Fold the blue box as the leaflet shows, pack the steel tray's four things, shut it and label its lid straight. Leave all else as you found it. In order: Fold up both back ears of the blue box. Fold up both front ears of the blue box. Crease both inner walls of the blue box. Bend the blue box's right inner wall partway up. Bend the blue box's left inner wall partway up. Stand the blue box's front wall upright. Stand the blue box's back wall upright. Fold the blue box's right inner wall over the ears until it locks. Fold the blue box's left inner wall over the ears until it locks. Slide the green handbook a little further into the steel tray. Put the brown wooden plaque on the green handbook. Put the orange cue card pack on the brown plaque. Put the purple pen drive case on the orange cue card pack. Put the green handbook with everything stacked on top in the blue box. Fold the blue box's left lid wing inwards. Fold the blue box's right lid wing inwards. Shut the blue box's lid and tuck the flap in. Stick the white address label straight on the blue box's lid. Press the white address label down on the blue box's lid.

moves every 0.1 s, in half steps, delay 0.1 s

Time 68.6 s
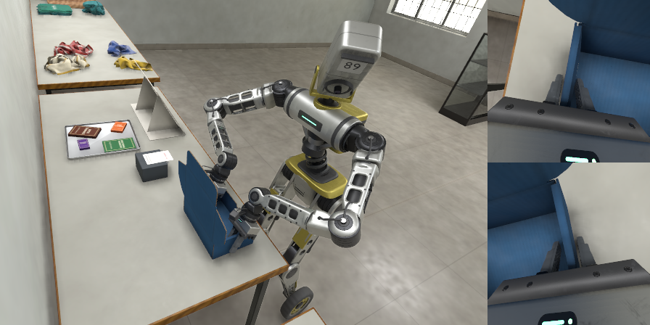C535 R485716475462590477448500585032e486649555 L515714424466587464450515585025e591650400

L498538484
R493526501 L499538486493498498490
L499538486493498498490
L497538487493498498490
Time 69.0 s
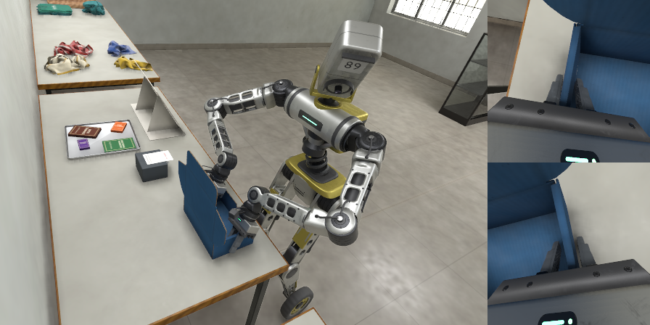C535 R485716476462590477448500585032e486649555 L516714423466585461449518584019e589650401

hold
hold
hold
L495538491492500496513
hold
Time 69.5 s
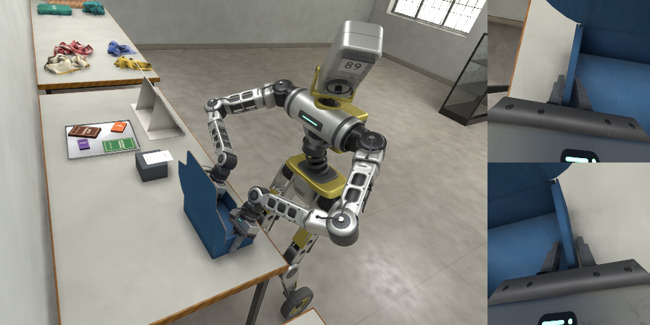C535 R485716476462590477448500585032e486649555 L516714423466586461449517584018e589650401

hold
hold
L494530492
L493536491
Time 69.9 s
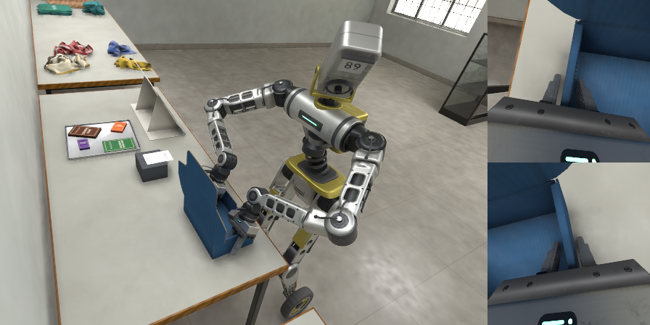C535 R485716476462590477448500585032e486649555 L516715423467586460450520584031e588651402

L493540491
L493540491497498502500
L492540493501498504500
L490534503517496509500
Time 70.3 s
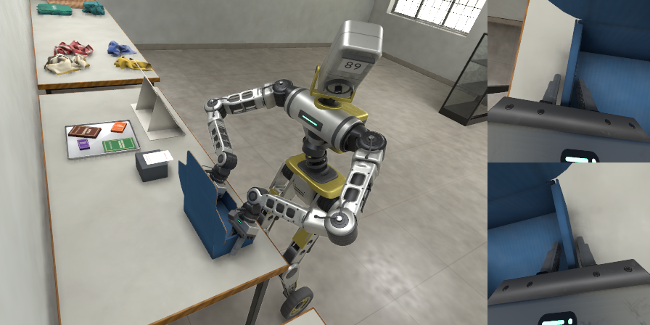C535 R485716476462590477448500585032e486649555 L516715423467586461450519584031e588651402

L489530511534496514500
L489526506526496513500
L492526496508498507500
hold
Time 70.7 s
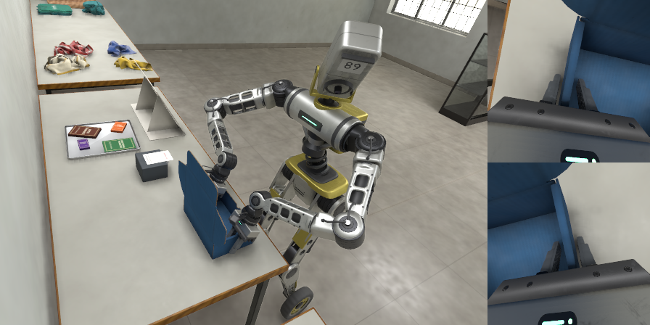C535 R485716476462590477448500585032e486649555 L515716426462590477448500586031e593650399

L494526492
R493522501 L494520492
R494508499 L496492495
R497490500 L496456498
R496464498 L496416501
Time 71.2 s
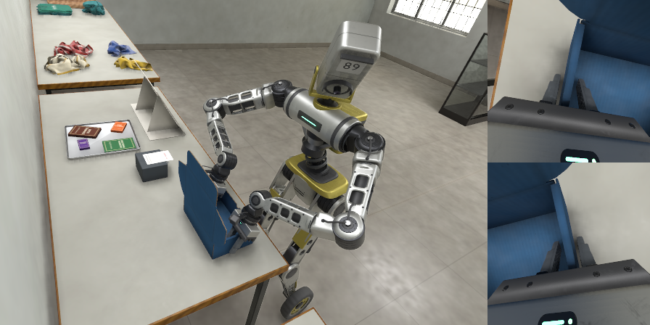C535 R485716476462590478448500585032e486649556 L515714425463590476448501585031e594650399

R500440497 L501394502500498503509
R502432499 L518392494503492500500
R498436501500500500500 L536396487506486498523
R497438505 L554400481508478497500
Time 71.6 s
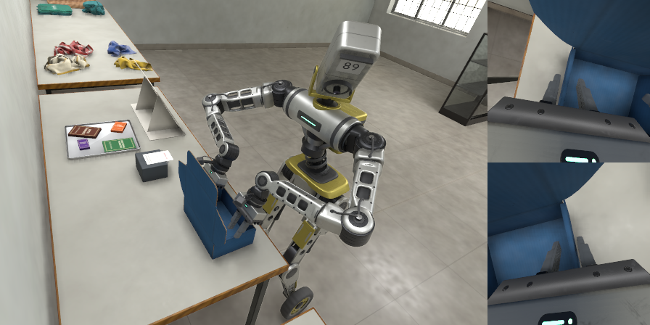C535 R485703476461589476448500586032e484645556 L517691425463590476445499583031e594641395

R496442514502500499500 L564404478509474498537
R490458533 L567404475510472497500
R484476554502500496500 L567404475509472495514
R481484560503500495500 L568404477509472495500
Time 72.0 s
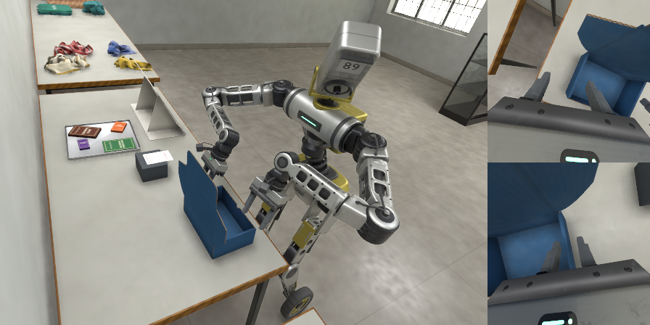C535 R483692481462590477448500585032e483638561 L531669420469592476430495571082e603631390

R481484560503500495500 L568404477511472494513
R481486560503500495500 L569404474512472496500e548446493
R481486560502500496500 L567402475510472497514e554434498
R483484562502500496500 L568402477509472495500e555428502
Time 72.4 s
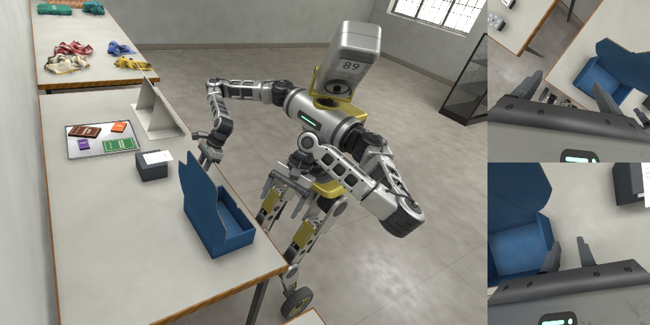C535 R479688494466592479448500585032e485633575 L546648415476594477416492554109e614620388

R482486558503500495500 L564410478509474495500e556436507
R490492536 L540444486506484498500e533464507
R496498511 Le510490503
L500502497502498499500
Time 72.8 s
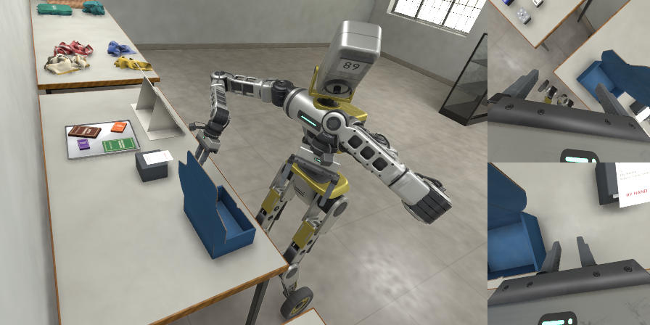C535 R476685504468593480448500585032e489629587 L557632411481596479409491541109e624608389

hold
hold
hold
R503502500 L498500501
L501500502
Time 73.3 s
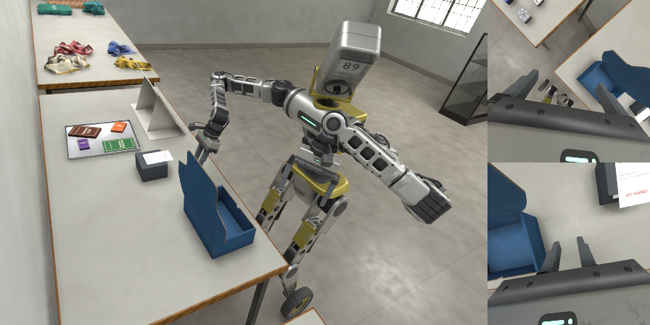C535 R476686504468593481448500585032e488629587 L557632411481596479409491541109e624608389

R501500502
hold
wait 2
B500500499
B500500494
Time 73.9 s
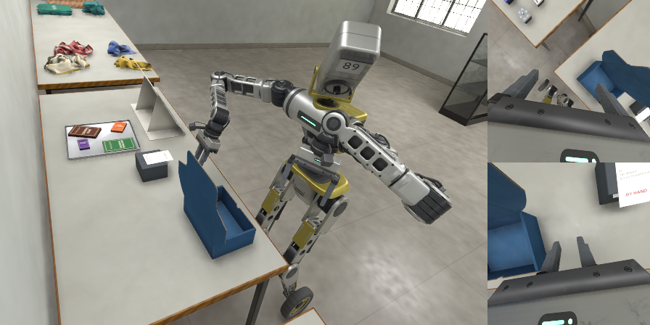C535 R476686504468593481448500585032e488629587 L557632411481596479409491541109e624608389

B501500487
B501500479
L498500501 B502500473
R501500502 L498500501 B502500466
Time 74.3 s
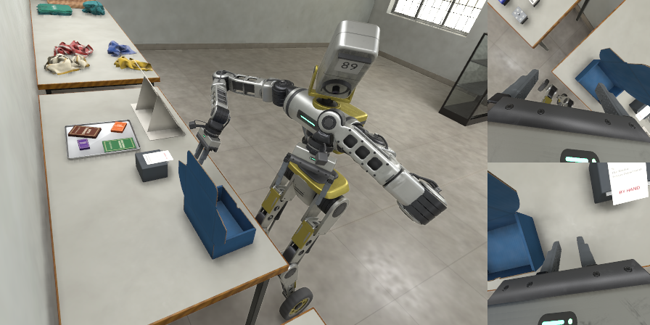C535 R475686510467593482452500588032e493629593 L552632413480596480411491545109e616608387

B502500460
B502500454
B503500448
L498500501 B504500442
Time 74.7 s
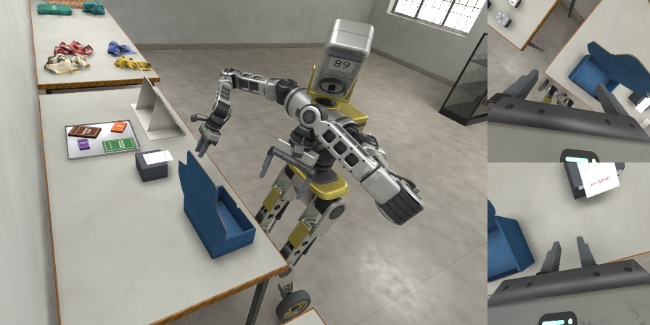C535 R475685523465593486462500592032e500629602 L540632418478596482416491554109e603608385

B504500438
B504499434
R501500502 B504499430
B504500426
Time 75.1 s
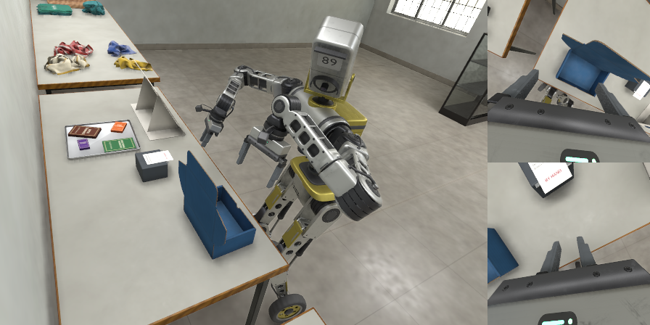C535 R477685544463593492480500598032e517629618 L521632430476596487428491569109e577608386

B504500422
R500500500 B504500420
B505500419
B505500418
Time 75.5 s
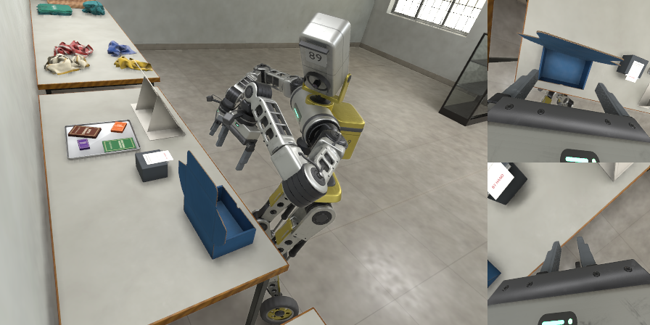C535 R486685571463593501503500600032e542629633 L502632449473596493446491584109e546608393

B505499417
B504499416
B504499417
L500500500 B505500418
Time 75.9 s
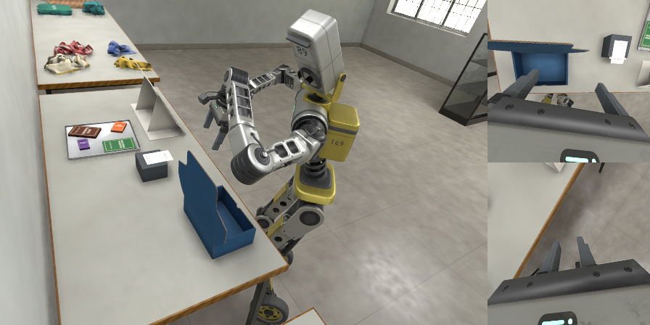C535 R502686596464593511529500596032e571629642 L486632474472596500469491595109e515608409

B505500420
B504500422
B504500425
B504500429
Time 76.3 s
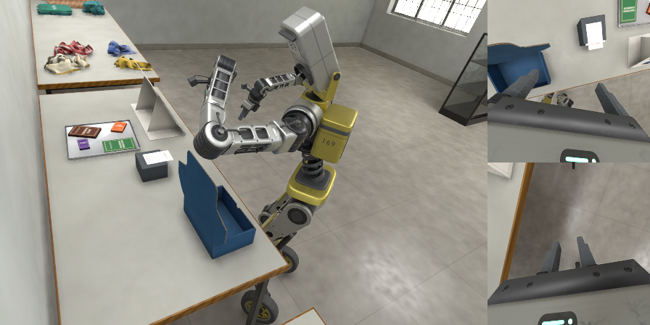C535 R523686616468593519551500586032e602629643 L478632501473596506493491599109e489608431

B504500432
B504500436
B504499441
B503499447
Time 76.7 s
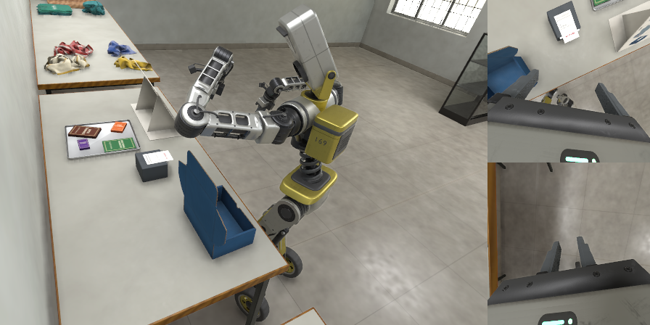C535 R544686628473593525568500573032e627629639 L476632525475596512514491599109e473608455

B502500453
R499500498 L500500497 B502500459
B502500465
B502500471
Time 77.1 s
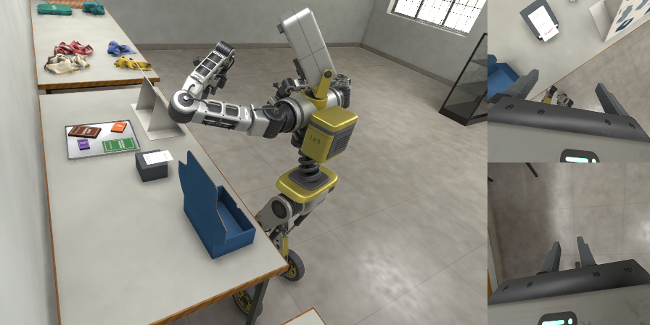C535 R562685634477593529579500561032e646629631 L478632544477596516530491595109e463608476

B501500477
B501500484
R497500500 L499500498 B501500492
L499500498 B503500498
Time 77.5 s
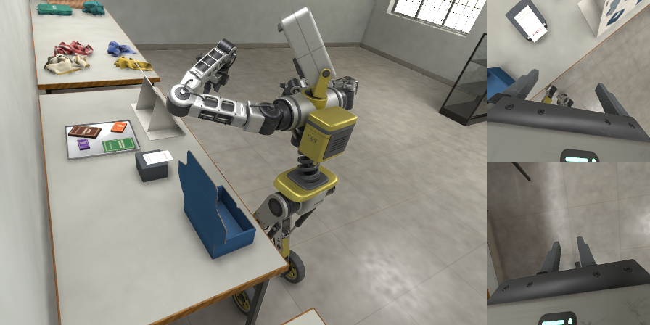C535 R568686636479593531582500557032e652629628 L480632551478596517536491593109e461608482

B510500500
B521500500
B534500500
B545500500
